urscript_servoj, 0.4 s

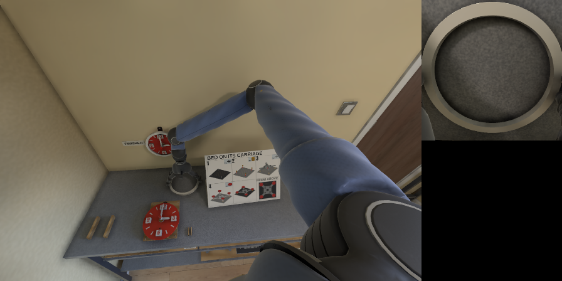R joints 88 34 -119 98 -61 -6 90, 731 -192 11, 0 0 -100, 44 90 0, 152, tips 0 -104 169, 15 104 170, -15 104 170. Torso joints 790. Base. Camera 132 -48 837, 67 -38 -64, -49 -87 0
servoj([1.5393, 0.5863, -2.0699, 1.7167, -1.0651, -0.1039, 1.5717])
rq_move(0)
set_thumb([0.000, -0.104, 0.169])
set_index([0.015, 0.104, 0.170])
set_middle([-0.015, 0.104, 0.170])
set_torso([0.790])
set_base([0.000, 0.000, 0.0000])

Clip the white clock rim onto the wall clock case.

servoj([1.5473, 0.5886, -2.0652, 1.7265, -1.0773, -0.1001, 1.5793])
set_thumb([0.000, -0.092, 0.175])
set_index([0.015, 0.094, 0.174])
set_middle([-0.015, 0.095, 0.174])
